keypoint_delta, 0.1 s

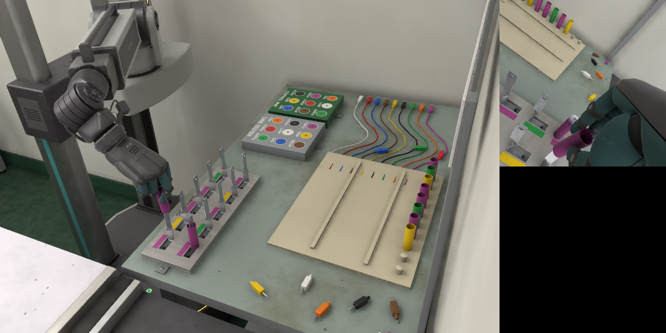R -226 578 746, 6 100 6, 89 -3 -45, 11, tips 15 34 122, 24 62 123, 6 60 123, -8 29 64, -17 31 56. Base. Camera 1517, -4 57 82, 100 7 0

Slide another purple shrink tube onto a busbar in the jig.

R502504505506500486487500496t500507498i500497499m500496499r500500499l501500501 B500500500
